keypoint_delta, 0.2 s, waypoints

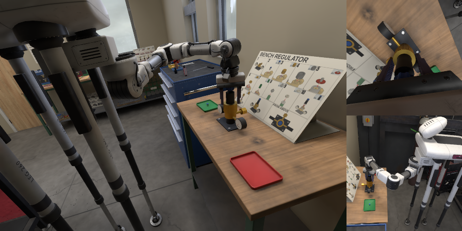R 205 316 668, 0 100 0, -97 0 22, 57. Base. Camera 1282, -8 46 89, 99 17 0

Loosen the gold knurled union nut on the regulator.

R501501500508501498489499503 B500500500
